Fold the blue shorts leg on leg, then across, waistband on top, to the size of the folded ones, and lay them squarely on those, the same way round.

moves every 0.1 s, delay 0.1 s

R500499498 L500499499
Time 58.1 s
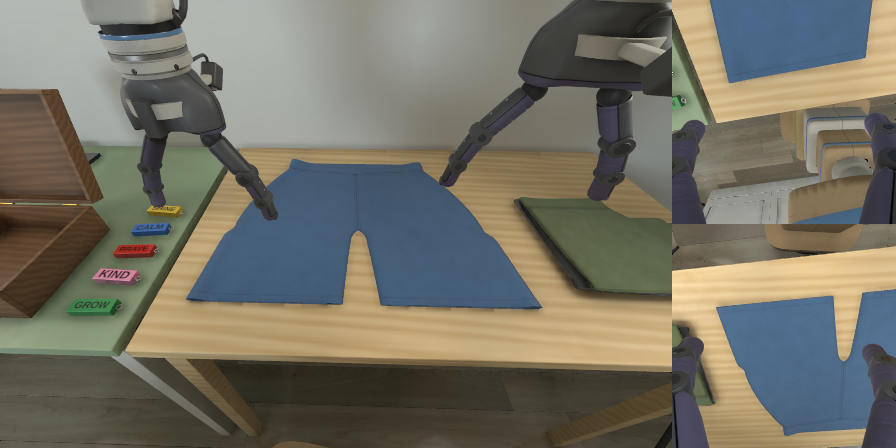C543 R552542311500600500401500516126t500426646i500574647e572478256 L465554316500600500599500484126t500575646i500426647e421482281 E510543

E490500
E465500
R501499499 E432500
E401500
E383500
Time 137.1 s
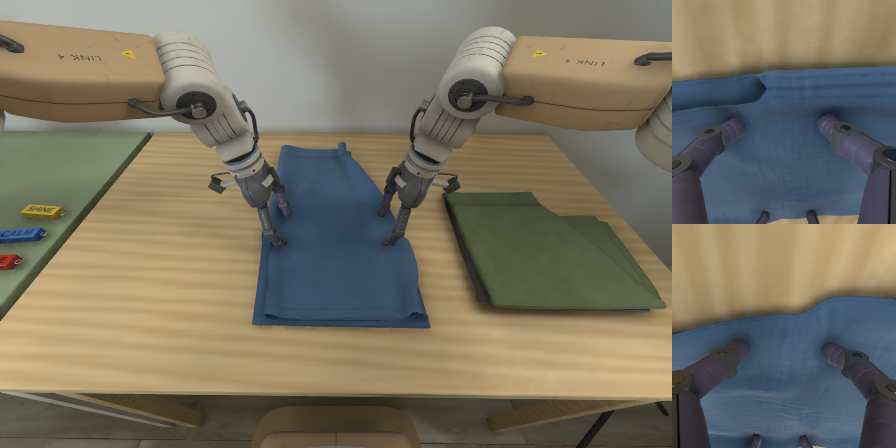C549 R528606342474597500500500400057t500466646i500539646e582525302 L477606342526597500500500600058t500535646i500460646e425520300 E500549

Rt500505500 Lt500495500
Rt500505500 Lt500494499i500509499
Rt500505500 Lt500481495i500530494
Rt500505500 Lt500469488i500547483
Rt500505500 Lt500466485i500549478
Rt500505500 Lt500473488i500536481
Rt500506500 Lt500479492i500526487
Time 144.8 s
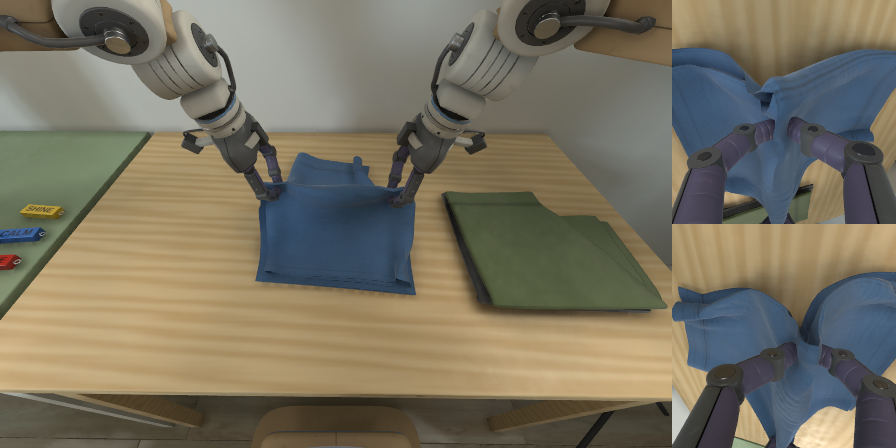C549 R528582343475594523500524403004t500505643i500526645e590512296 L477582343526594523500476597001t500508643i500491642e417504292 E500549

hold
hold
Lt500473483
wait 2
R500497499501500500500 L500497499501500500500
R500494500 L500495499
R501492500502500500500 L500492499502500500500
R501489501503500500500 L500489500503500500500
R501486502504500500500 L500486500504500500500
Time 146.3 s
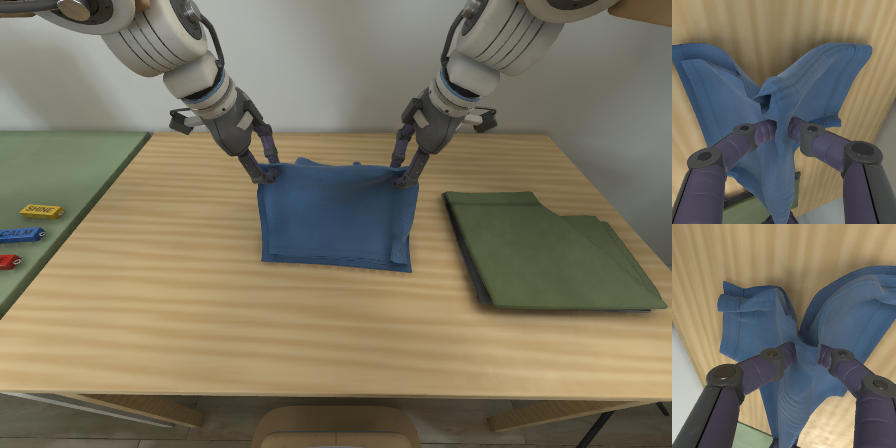C549 R528572346475591533500534406004t500505643i500525645e591507294 L477572345526590534500465594001t500508644i500491642e415499288 E500549

R501473507508500500500e500487493 L500473504508500500500e500487491
R501472507508500500500e499486492 L500472504509500500500
R500473506508500500500 L500473505509500500500
R500472507509500500500 L499472506509500500500
R500471507509500500500 L499472507509500500500
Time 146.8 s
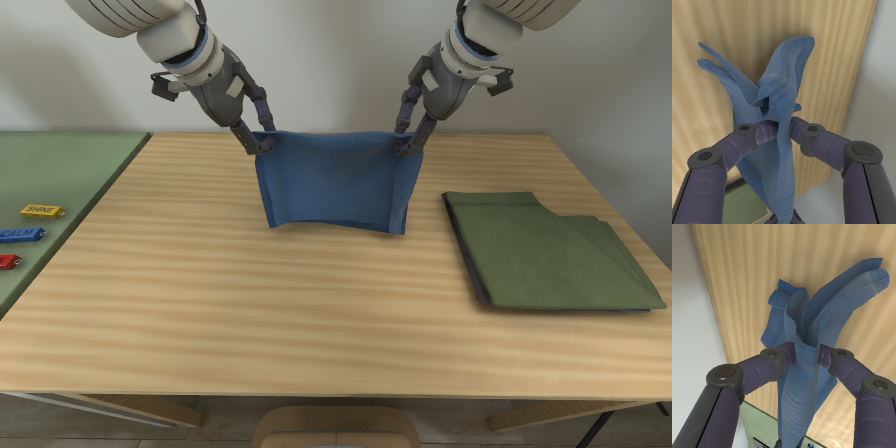C549 R528558351474585545500547412004t500505643i500525645e591500290 L477558348526584547500451587001t500508644i500491642e414493283 E500549

R500470506509500500500 L500472507509500500500
R500470506508500500500 L500472508508500500500
R500471507509500500500 L500473509509500500500i500535477
R500474508509500500500 L500476509509500500500
R501475510509500500500 L500478512508500500500
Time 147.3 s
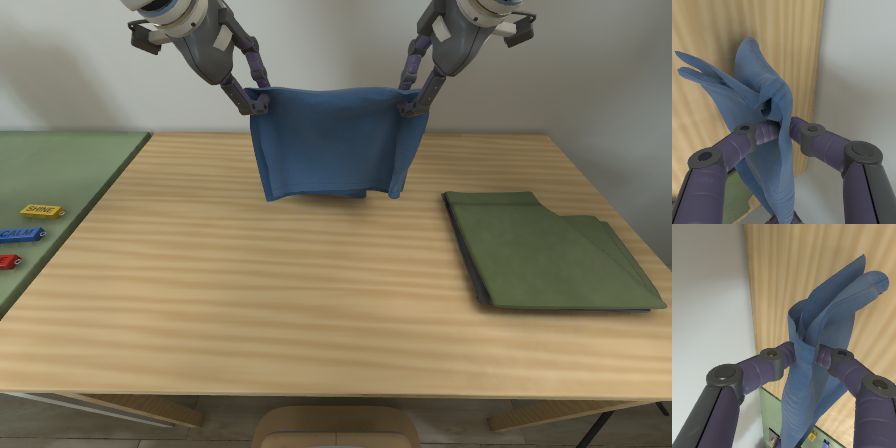C549 R528543356474578558500560420004t500504643i500525645e591495286 L477544353526576559500439579001t500508644i500491642e414489279 E500549

R501478511508500500500 L500480514508500500500
R501479515508500500500 L500482517508500500500
R500481518508500500500 L500483520507499500500
R500483522507500500500 L500485523506500500500
R500485524507500500500 L500487524507500500500e510502506
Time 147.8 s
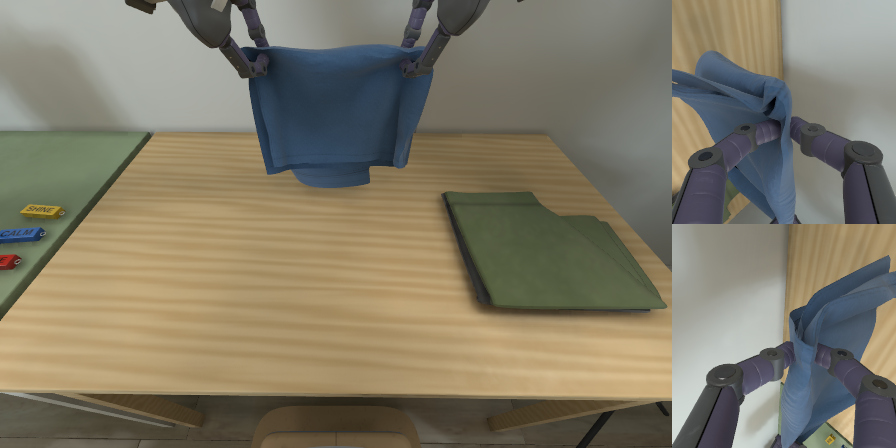C549 R528533362474569567500570428004t500504643i500525645e589493285 L477535361526568568500429571001t500508644i500491642e417488279 E500549

R500489524507500500500 L500492524507500500500
R500493524507500500500 L500494524506500500500
R501496525506500500500 L500497524505500500500
R501497524505500500500 L500497523505500500500
R500497523505500500500 L500498522505500500500
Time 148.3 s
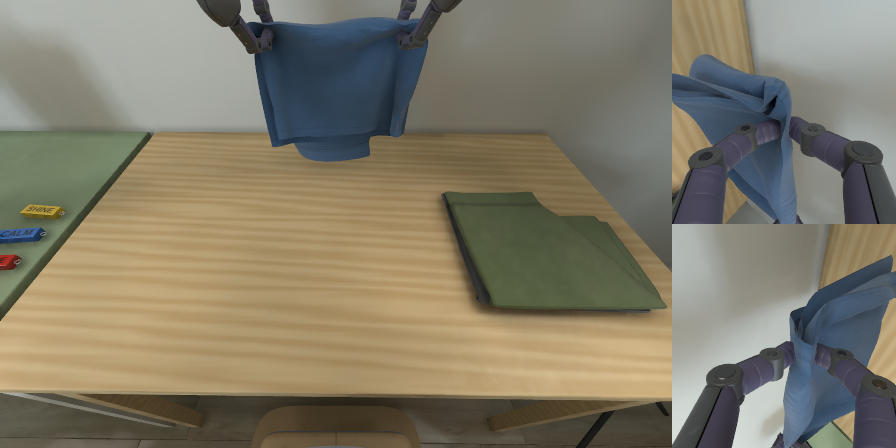C549 R528527378474561575500578437004t500504643i500525645e584495288 L477531376526561575500422563000t500509644i500492642e421490283 E500549

R500497520505500501500 L500498520504500500500
R500498517504500501500 L500498517504500500500
R501498515503500500500 L501498514t500472482
R500498512503500500500 L500498512503500500500
R500498509 L500498509
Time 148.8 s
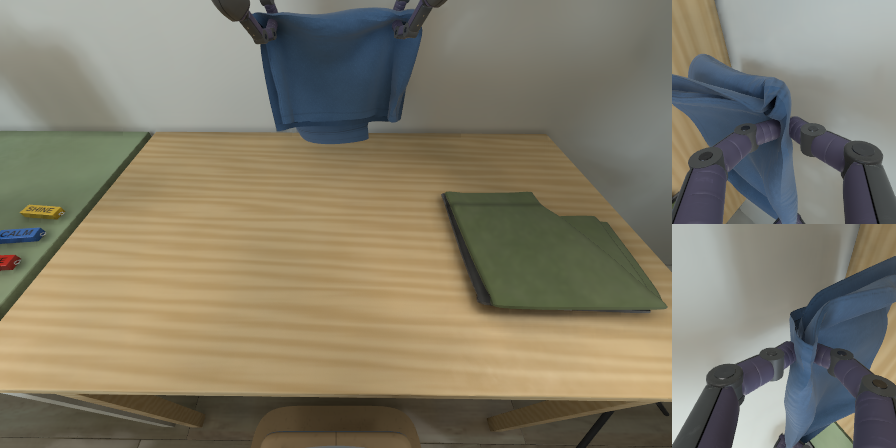C549 R528527389474556579500582442004t500504643i500525645e579498291 L477530387526556579501418558000t500509644i500492642e426494287 E500549

R500498506502500500500 L499498506502499499500
R500499503 L500499503
R500499501 L500498501501500500500
L500498499
hold
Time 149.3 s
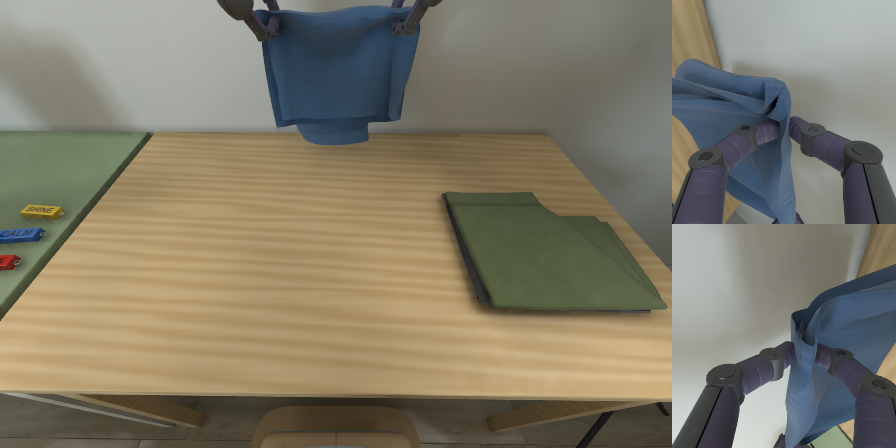C549 R528527393474554580500583444004t500504643i500525645e577500292 L477530391526554580500417556000t500509644i500492642e428496288 E500549

hold
R501498498
hold
hold
hold
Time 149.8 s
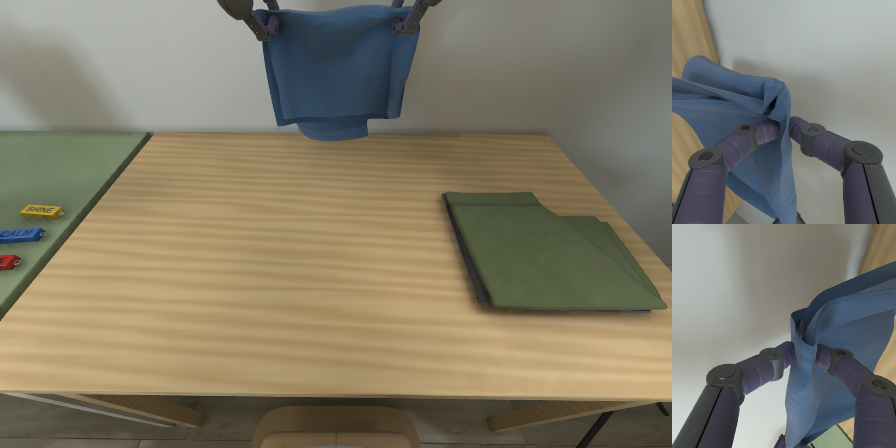C549 R528527393474554580500583444004t500504643i500525645e577500292 L477530391526554580500417556000t500508644i500492642e427496288 E500549

hold
hold
hold
hold
hold
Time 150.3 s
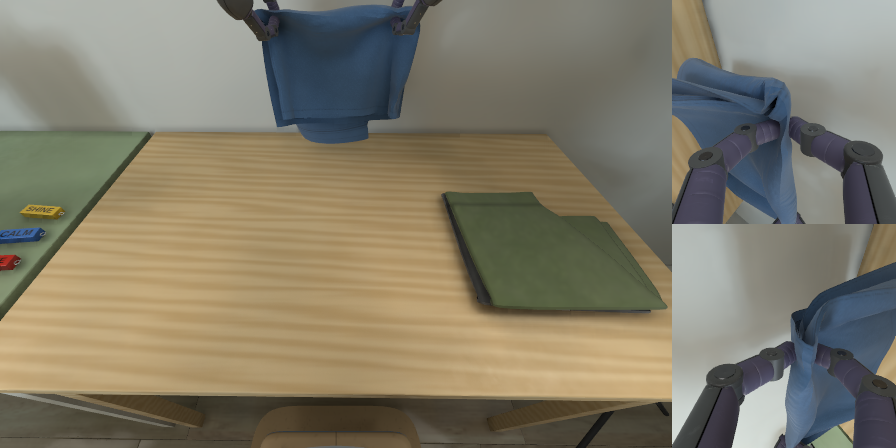C549 R528527393474554580500583444004t500504643i500525645e577500292 L477530391526554580500417556000t500508644i500492642e427496288 E500549

hold
hold
hold
hold
hold
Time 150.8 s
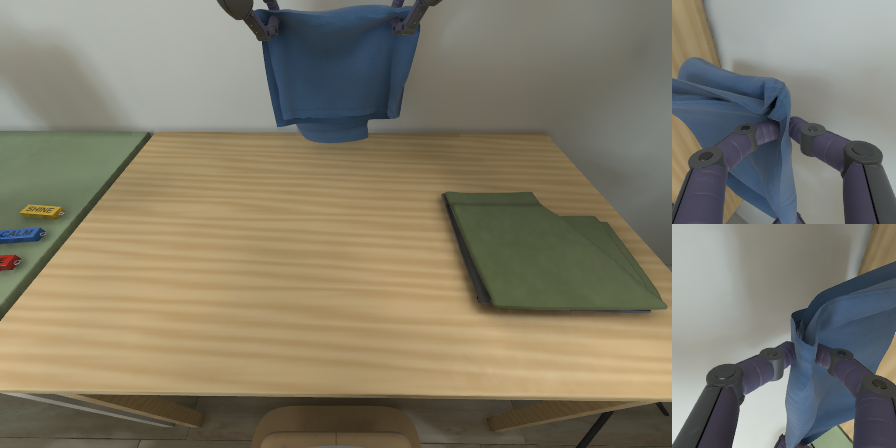C549 R528527393474554580500583444004t500504643i500525645e577500292 L477530391526554580500417556000t500508644i500492642e427496288 E500549

hold
hold
hold
hold
hold
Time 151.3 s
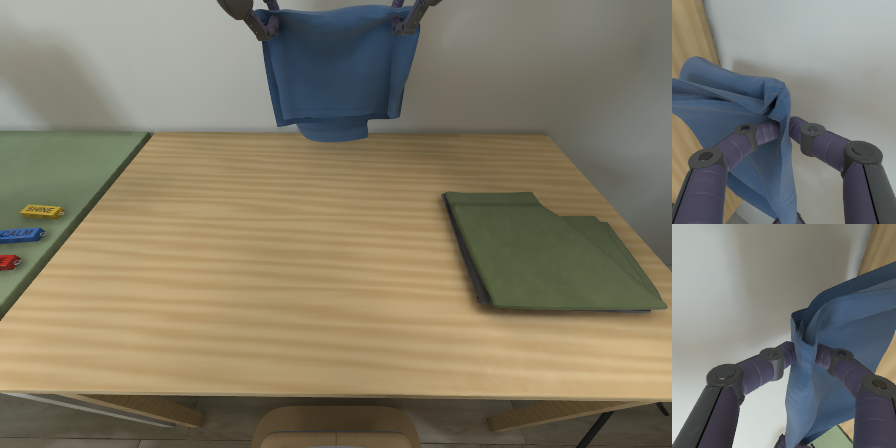C549 R528527393474554580500583444004t500504643i500525645e577500292 L477530391526554580500417556000t500508644i500492642e427496288 E500549

hold
hold
hold
hold
hold
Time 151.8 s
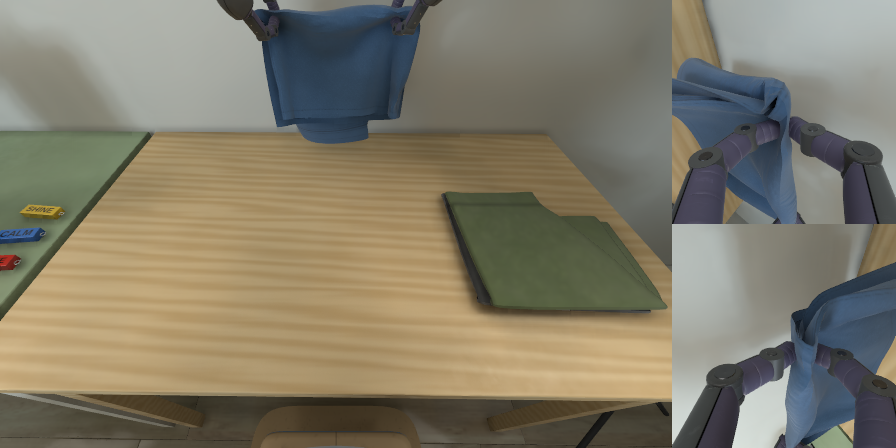C549 R528527393474554580500583444004t500504643i500525645e577500292 L477530391526554580500417556000t500508644i500492642e427496288 E500549

hold
hold
hold
hold
hold
B499497500
